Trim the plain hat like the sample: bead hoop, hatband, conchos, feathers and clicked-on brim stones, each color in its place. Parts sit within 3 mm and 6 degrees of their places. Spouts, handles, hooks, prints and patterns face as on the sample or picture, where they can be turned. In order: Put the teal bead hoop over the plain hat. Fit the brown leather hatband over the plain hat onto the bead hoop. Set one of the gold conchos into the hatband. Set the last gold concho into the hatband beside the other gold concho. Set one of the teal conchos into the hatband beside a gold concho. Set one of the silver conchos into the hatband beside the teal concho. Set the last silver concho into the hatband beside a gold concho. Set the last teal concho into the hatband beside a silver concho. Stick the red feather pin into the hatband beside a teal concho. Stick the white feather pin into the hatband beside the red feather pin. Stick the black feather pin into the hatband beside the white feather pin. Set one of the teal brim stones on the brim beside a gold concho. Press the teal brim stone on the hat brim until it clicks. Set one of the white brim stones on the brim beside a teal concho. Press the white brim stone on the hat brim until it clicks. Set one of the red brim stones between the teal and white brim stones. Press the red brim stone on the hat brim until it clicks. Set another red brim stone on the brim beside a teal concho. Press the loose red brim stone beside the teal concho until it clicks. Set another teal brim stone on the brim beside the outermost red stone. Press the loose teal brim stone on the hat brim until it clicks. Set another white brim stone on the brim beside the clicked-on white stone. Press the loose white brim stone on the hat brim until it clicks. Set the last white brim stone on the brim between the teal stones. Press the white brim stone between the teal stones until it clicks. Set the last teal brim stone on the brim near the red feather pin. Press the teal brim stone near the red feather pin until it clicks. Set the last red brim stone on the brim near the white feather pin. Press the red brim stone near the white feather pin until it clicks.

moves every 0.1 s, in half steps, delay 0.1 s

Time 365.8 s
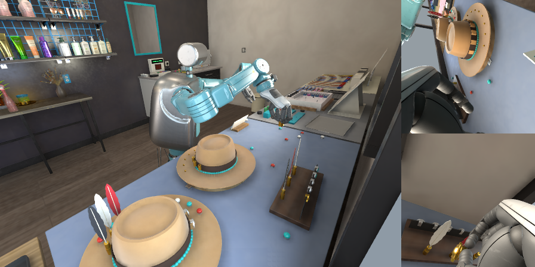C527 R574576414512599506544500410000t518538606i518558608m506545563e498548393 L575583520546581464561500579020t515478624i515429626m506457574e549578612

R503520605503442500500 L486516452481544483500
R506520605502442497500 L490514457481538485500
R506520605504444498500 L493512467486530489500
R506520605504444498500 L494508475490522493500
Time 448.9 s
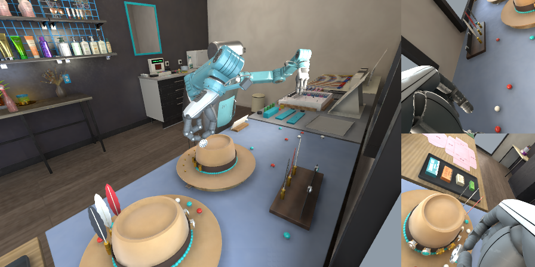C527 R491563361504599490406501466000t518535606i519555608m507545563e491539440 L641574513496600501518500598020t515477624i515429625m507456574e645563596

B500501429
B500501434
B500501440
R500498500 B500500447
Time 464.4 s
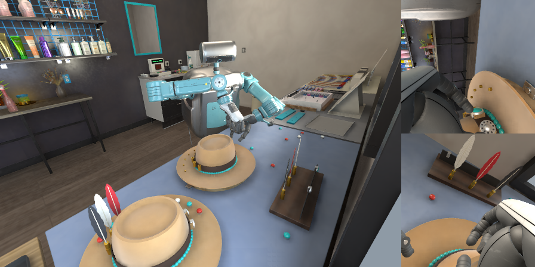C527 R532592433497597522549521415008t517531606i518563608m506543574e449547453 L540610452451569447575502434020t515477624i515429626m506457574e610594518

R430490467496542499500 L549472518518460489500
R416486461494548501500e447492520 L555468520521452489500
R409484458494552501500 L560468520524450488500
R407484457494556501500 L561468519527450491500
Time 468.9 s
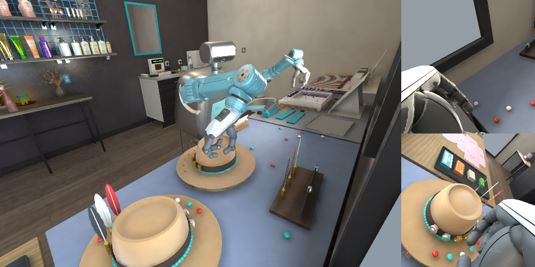C527 R516576358501600498410500457008t517531606i518563608m506543574e498543428 L647568536465591476444500583020t515478624i515429626m506457574e624565621

B500482571
B500483566
B500484559
B501486552
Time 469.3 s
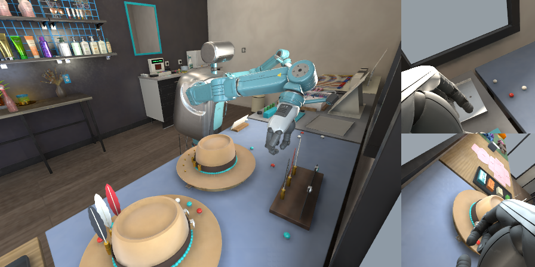C527 R557576360501600499422500438008t517531606i518563608m506543574e523543425 L645568563471591469427500569020t515478624i515429626m506457574e604565641

B500489544
B500491535
B500493526
B500496516
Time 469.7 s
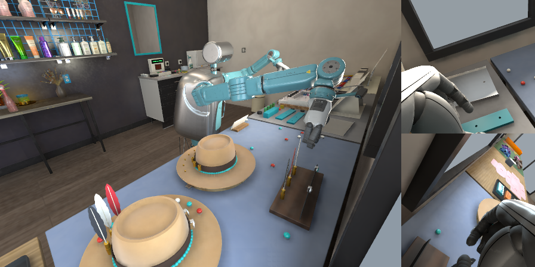C527 R582575367501600499431500427008t517531606i518563608m506543574e540543426 L641568580476591465418500558020t515478624i515429626m506457574e589565651

hold
hold
R500500500
hold
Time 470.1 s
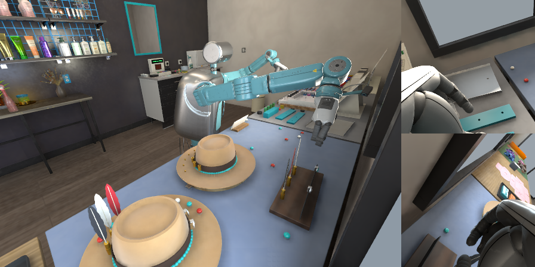C527 R587575368501600499433500425008t517531606i518563608m506543574e543543426 L640568583477591465417500555020t515478624i515429626m506457574e586565653

hold
R500502500
R500514500
R500532500
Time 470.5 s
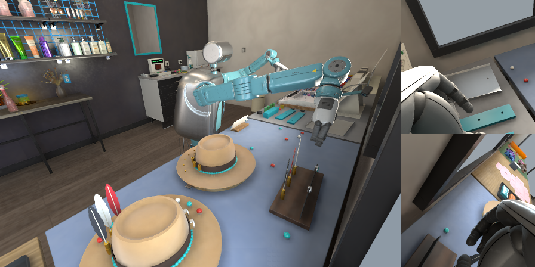C527 R587576368501600499433500425008t517531606i518563608m506543574e543543426 L640568583477591465417500555020t515478624i515429626m506457574e586565653

R498554499
R500572500
R500592500
R499602502
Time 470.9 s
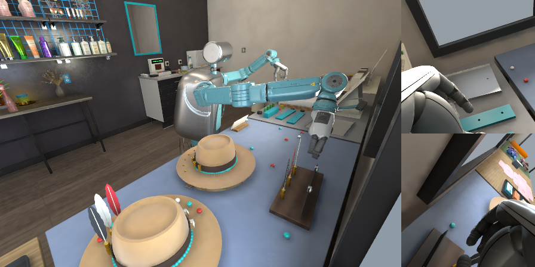C527 R587589368501600499433500425008t517531606i518563608m506543574e540548423 L640568583477591465417500555020t515478624i515429626m506457574e586565653

R497596500
R498580499
R498558499e502516497
R500538500e500506500
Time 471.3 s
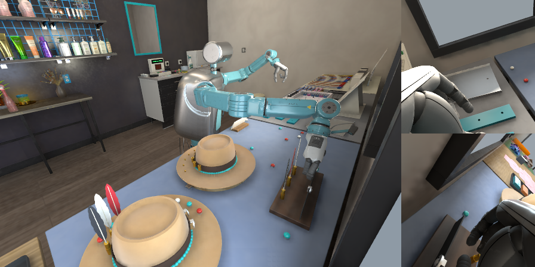C527 R587608368501600499433500426008t517531606i518563608m506543574e537557420 L640568583477591465417500555020t515478624i515429626m506457574e586565653

R502516501e500506500
R500506500
hold
hold
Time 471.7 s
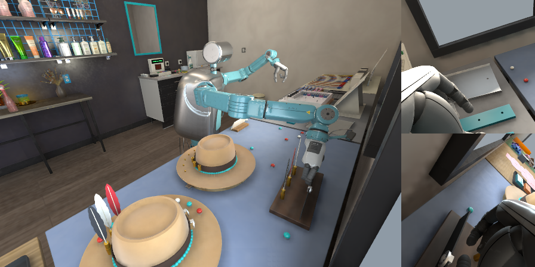C527 R587611368501600499433500425008t517531606i518563608m506543574e537559420 L640568583477591465417500555020t515478624i515429626m506457574e586565653

R502512501
R502526501500502500500
R502532501
R500530500
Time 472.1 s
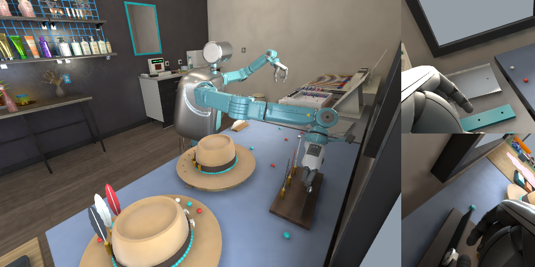C527 R587615368501600499433500426008t517531606i518563608m506543574e538560420 L640568583477591465417500555020t515478624i515429626m506457574e586565653

R500524500
R500518500
hold
hold
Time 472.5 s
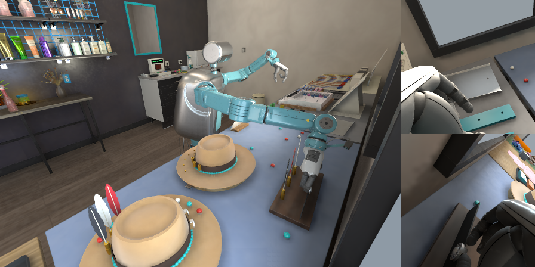C527 R587620368501600499433500426008t517531606i518563608m506543574e538562420 L640568583477591465417500555020t515478624i515429626m506457574e586565653

R500502500
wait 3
Rt500505500i500495500
hold
Ri500495500
Ri500495500
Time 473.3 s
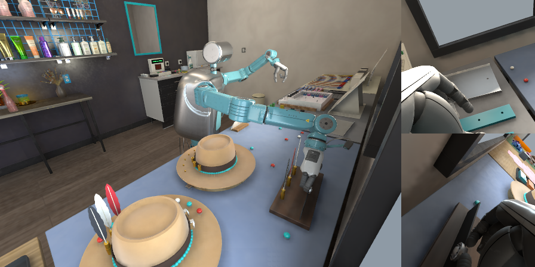C527 R587620368501600499433500426003t517534606i518560608m506543574e538563420 L640568583477591465417500555020t515478624i515429626m506457574e586565653

Rt500501500i500495500
Rt500502500i500501500
R500502500i500501499
Rt500503500
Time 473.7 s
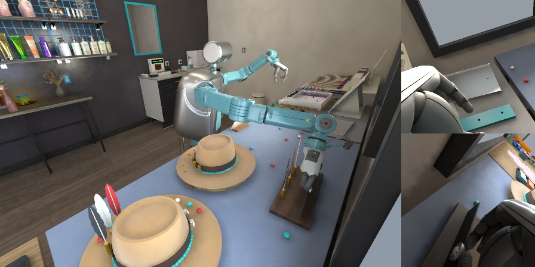C527 R587619368501600499433500426000t517536606i518557608m506543574e538563420 L640568583477591465417500555020t515478624i515429626m506457574e586565653

Rt500503500
Rt500499499i500498499
Rt501501499i501496498m500500497
hold
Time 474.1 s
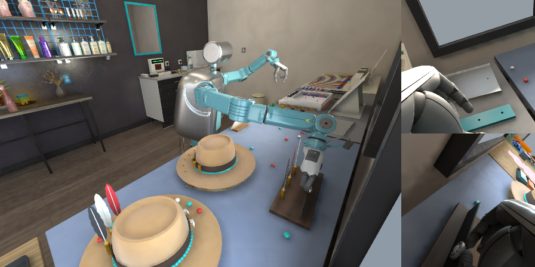C527 R587620368501600499433500426000t517538606i518559608m506543574e538563420 L640568583477591465417500555020t515478624i515429626m506457574e586565653

R500496500m500500497
R500490500i500497499m500500497
R500482500i500497499m500500497
R500478500t500504498i500496499m500500497
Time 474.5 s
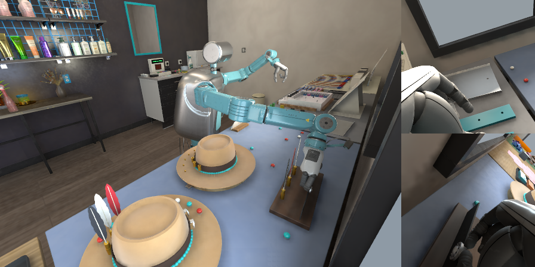C527 R587619368501600499433500426000t518537606i519557607m506543570e538562420 L640568583477591465417500555020t515478624i515429626m506457574e586565653

R502474501i501496498m500500497
R500466500t500505497i501495497m500500497
R500448500t500506497m500500497
R501424498
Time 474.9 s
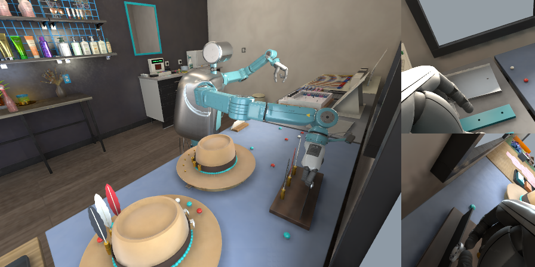C527 R587613368501600499433500426000t518537606i519557608m506543567e537560420 L640568583477591465417500555020t515478624i515429626m506457574e586565653

R500404500m500501498e507454508
R500390500
R500390500
R502402501
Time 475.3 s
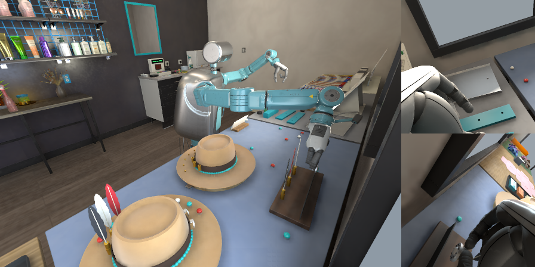C527 R587594368502600499433500426000t517537606i519557608m506544564e538551422 L640568583477591465417500555020t515478624i515429626m506457574e586565653

R500424500
R500448500
R500470500
R500488500
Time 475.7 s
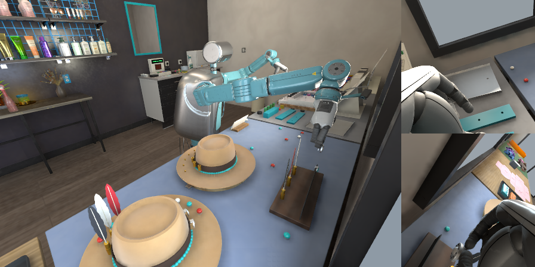C527 R587577368502600499433500426000t517537606i519557608m506544564e543544426 L640568583477591465417500555020t515478624i515429626m506457574e586565653

hold
hold
hold
B498499499
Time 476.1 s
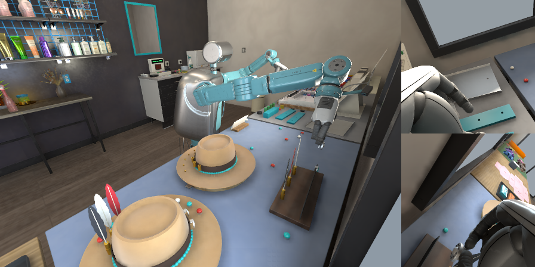C527 R587575368501600499433500426000t517537606i519557608m506544564e543543427 L640568583477591465417500555020t515478624i515429626m506457574e586565653

B492495497
B483489494
B473484491
B465479488
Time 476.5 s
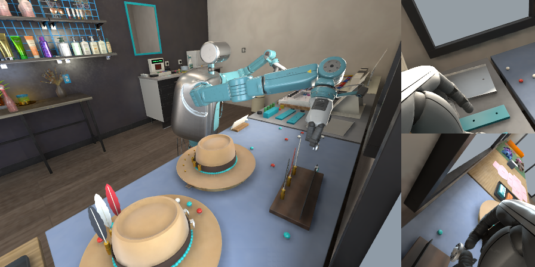C527 R579575365501600499432500427000t517537606i519557608m506544564e538543425 L635568579476591465417500556020t515478624i515429626m506457574e583565651

B458475486
B453472484
B448470483
B445468482
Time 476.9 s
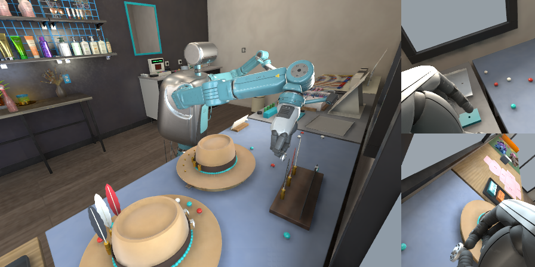C527 R548575354501600499428500430000t517537606i519557608m506544564e512543416 L614568566475591466420500560020t515478624i515429626m506457574e567565640

B444467481
R500500500 B445467481
B447469482
B450471483
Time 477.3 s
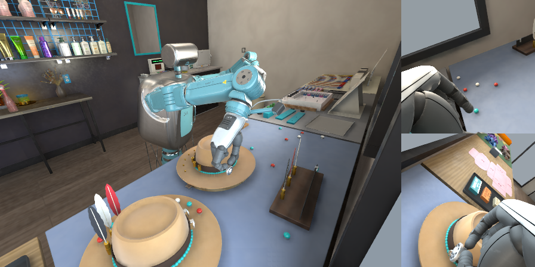C527 R509575343501600499424500434000t517537606i519557608m506544564e477543407 L587568550473591468424500565020t515478624i515429626m506457574e544565627

B454473484
B460476487
B467480489
B475485492
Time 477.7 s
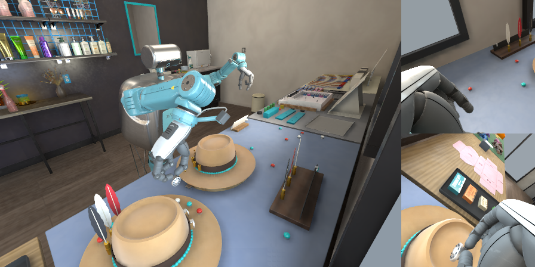C527 R477575335501600499422500438000t517537606i519557608m506544564e446543401 L564568539472591469427500568020t515478624i515429626m506457574e525565617

B484491494
B493496497
hold
hold
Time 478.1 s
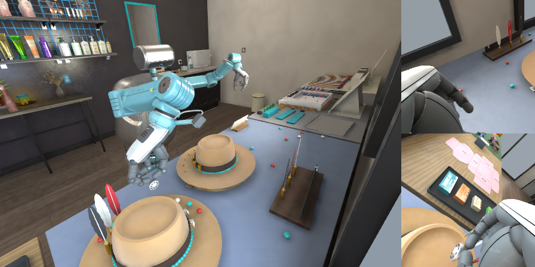C527 R467575334501600499421500439000t517537606i519557608m506544564e435543399 L558568535471591470428500569020t515478624i515429626m506457574e517565614

hold
hold
hold
hold
R504500508500494500500 L494502491504504495500
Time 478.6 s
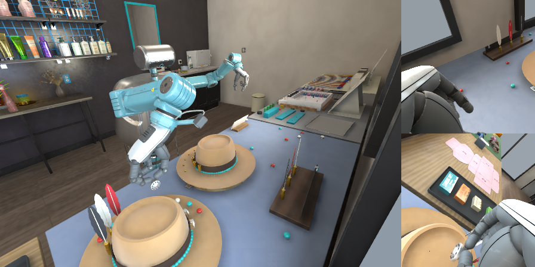C527 R468575334501600499421500439000t517537606i519557608m506544564e435543399 L558568535471591470428500569020t515478624i515429626m506457574e517565614

R510502520500484500500 L487504480509508492500
R515504534500474500500 L479508464514514485500
R520506546500464500500 L474512452517520481500
R526508558501454498500 L465518441522526474500
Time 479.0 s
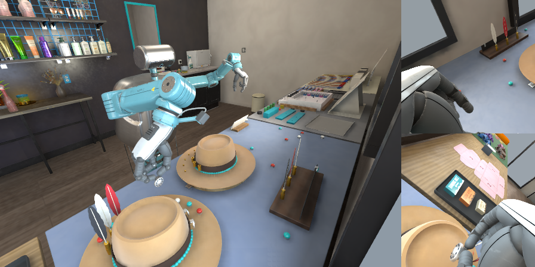C527 R470576338501600498428500431000t517537606i519557608m506544564e428544396 L556569532475594476432501573020t515478624i515429626m506457574e519564611

R531508569501446498500 L458518430525530467500
R533508573501442498500 L453520424525532464500
R534508574501442498500e460506493 L453522424522532461500
R534510574501442498500e466504495 L451524425520532460500
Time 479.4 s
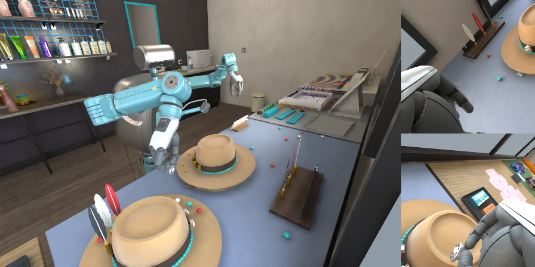C527 R476577351502600498458500409000t517537606i519557608m506544564e416547392 L548573518495600497449500586020t515478624i515429626m506457574e524563600

R535510577501442498500e471506495 L451524425517534458500
R534510574500442500500e482506497 L451524425516534457500
R534508574502442501500e484504498 L452524428513534457500
R533508573503442500500 L452524428508534456500
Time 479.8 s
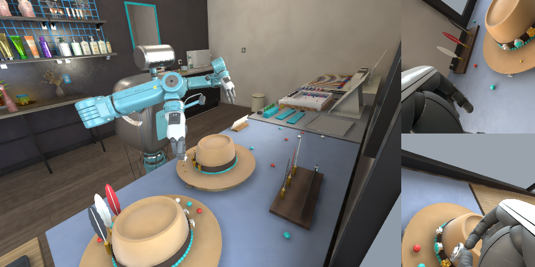C527 R483579367503600499500499400000t517537606i519557608m506544564e410548391 L539578503526596508472500596020t515478624i515429626m506457574e527561588

R533508573501442498500 L452526428507532455500
R534510574501442498500 L452526431506532456500e502500444
R535510572503442500500 L456526436501532458500e499502452
R535508572503442500500 L463522447499528464500
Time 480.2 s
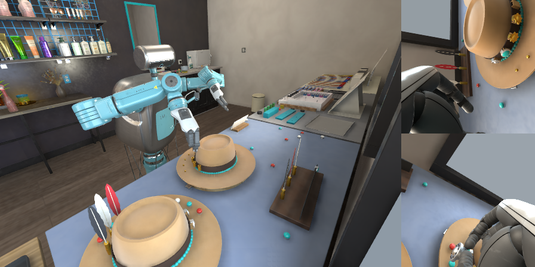C527 R491581383503600501542499409000t517537606i519557608m506544564e408549391 L530583487558582503496500600020t515478624i515429626m506457574e528561575

R534508574501442498500 L468518456497522470500
R533510573501444498500 L477514467499516479500
R533508573503444500500 L486510479498510486500
R534508574503442500500e517496501 L493504490
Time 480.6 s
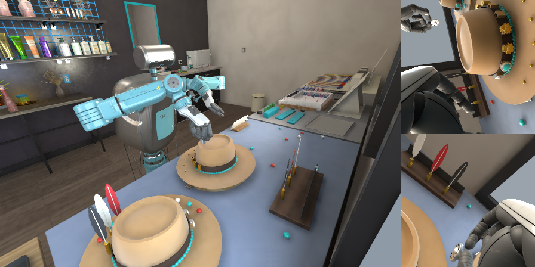C527 R498583399502600503576500435000t517537606i519557608m506544564e409550391 L524586477574567491513499599020t515478624i515429626m506457574e527563567

R535508572501442498500e520492503 L498502496498502499500
R534508571501442498500e529500505
R534508574503442500500e536502505 L502500501
R534510574503442500500
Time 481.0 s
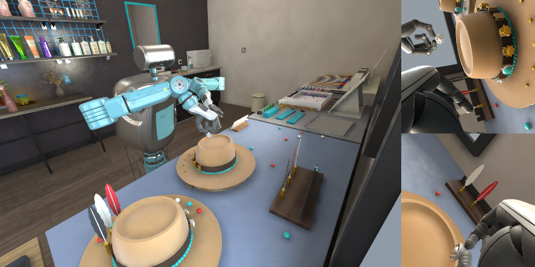C527 R505585414501600504596500472000t517537606i519557608m506544564e414549391 L523587475576564489515500599020t515478624i515429626m506457574e527564566

R535508572503442500500
R534510571502444501500
R534510574500444500500i501495498m500501499
R534508574501442498500
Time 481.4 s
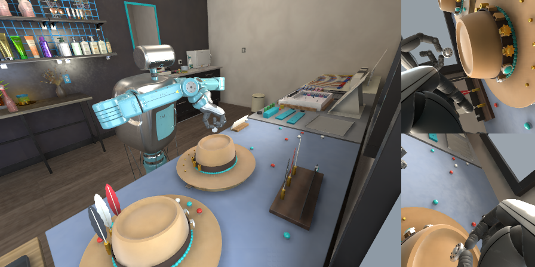C527 R513587430498600506599501514000t517537606i519557608m506544564e425550393 L523587476576564489515500599020t515478624i515429626m506457574e527564566

R534508574503442500500e566508525
R535510572502442501500e567506531
R534510574500442500500
R534510574500442500500
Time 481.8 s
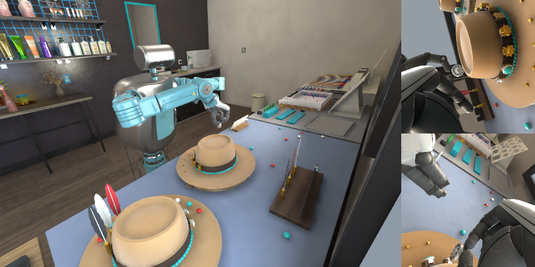C527 R520589446496600505584501554000t517537606i519557608m506545563e439551399 L523587476576564489515500599020t515478624i515429626m506457574e527564566

R534510574501442498500
R533508573501442498500
R532508570500446500500
R528508562500452500500
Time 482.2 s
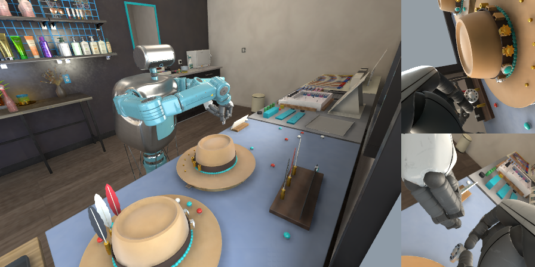C527 R527591462494600504554500584000t517537606i519557608m506545563e456555410 L523587476576564489515500599020t515478624i515429626m506457574e527564566

R524506551500460500500
R518504536500472500500
R512502524498482499500
R504502511498490499500e512492517
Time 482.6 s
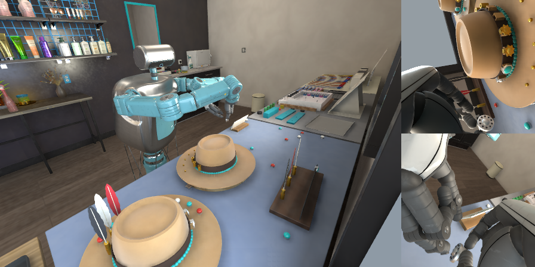C527 R533592473492600502527500596000t517537606i519557608m506545563e468557424 L523587476576564489515500599020t515478624i515429626m506457574e527564566

hold
hold
hold
L508508499
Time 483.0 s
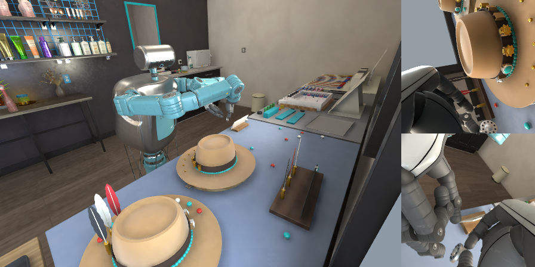C527 R533592474493600501522501598000t517537606i519557608m506545563e469556426 L523587476576564489515500599020t515478624i515429626m506457574e527564566

R500500500 L517516498498500499500
L524522495497498498500
L524524495
L522520497
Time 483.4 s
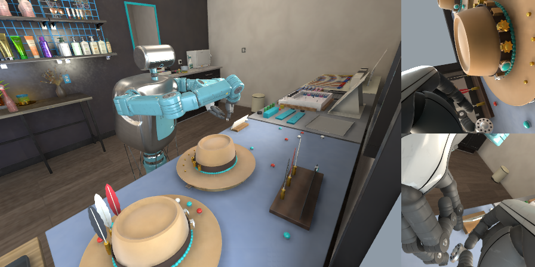C527 R533592474493600501522501597000t517537606i519557608m506545563e469556426 L526590475576564488514501599020t515478624i515429626m506457574e527566567

L517514498
L511508498
hold
hold
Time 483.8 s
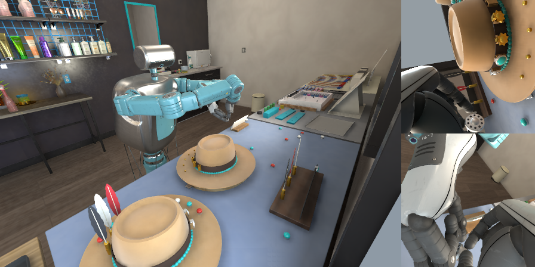C527 R533592474493600501522501597000t517537606i519557608m506545563e469556426 L530593474576563488514501599020t515478624i515429626m506457574e527568569

hold
Lt500495500i500506500
hold
Li500506500
Lt499496500i500506500
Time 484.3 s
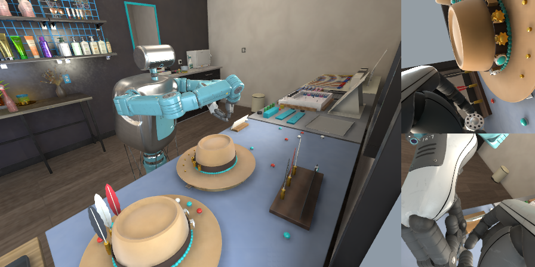C527 R533592474493600501522501597000t517537606i519557608m506545563e469556426 L530593474576563488514501599014t515474624i515433626m506457574e527568569

Li500506500
Lt500501500i500503499
Lt501495499i501508498m500500499
Lt501488497i502513496m500500497
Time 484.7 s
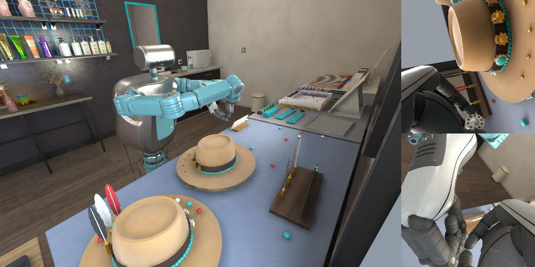C527 R533592474493600501522501597000t517537606i519557608m506545563e469556426 L530593474576563488514501599012t515473624i515436626m506457574e527568569

Lt502484495i503516494
Lm500500497
Lt501484496i502517495m500500497
Lm500500497
